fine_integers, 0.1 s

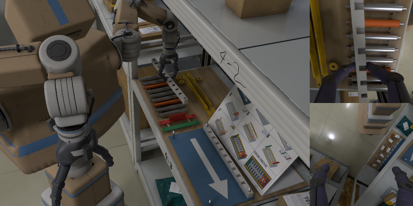R 368 -180 452, 0 0 -100, 0 100 0, 126, tips 0 -74 146, 0 74 147. L -69 629 96, 0 0 -100, -43 -90 0, 14, tips 0 15 146, 0 -16 146. Base. Camera 783 -410 1046, -52 57 -64, 74 67 0
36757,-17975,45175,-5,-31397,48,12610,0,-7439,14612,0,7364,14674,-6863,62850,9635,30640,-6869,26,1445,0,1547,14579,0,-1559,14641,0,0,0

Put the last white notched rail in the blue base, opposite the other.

36725,-17959,45279,-6,-31411,55,12610,0,-7436,14613,0,7360,14675,-6235,61541,9688,29587,-10614,62,33,0,263,14049,0,337,13824,8,-6,0
